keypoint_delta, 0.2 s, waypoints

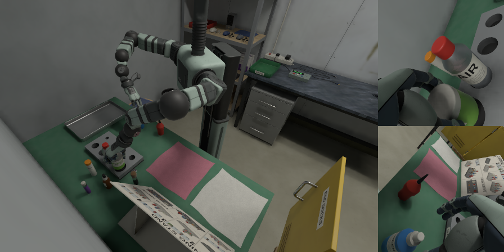R -262 642 827, 0 100 0, 59 0 -81, 64, tips 13 1 105, 20 77 106, 5 78 105, -9 34 55. L -303 709 516, 0 100 0, 93 0 37, 47, tips 13 -9 104, 20 -69 105, 5 -69 105, -8 -36 46. Base. Camera 801, 3 68 73, 100 -4 0

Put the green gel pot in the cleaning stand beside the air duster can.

R500500500497500504503500496t500500500i500500500m500500500r500500500 L501504501487500494513500504t502474495i499514498m500513497r500500500 B500500500
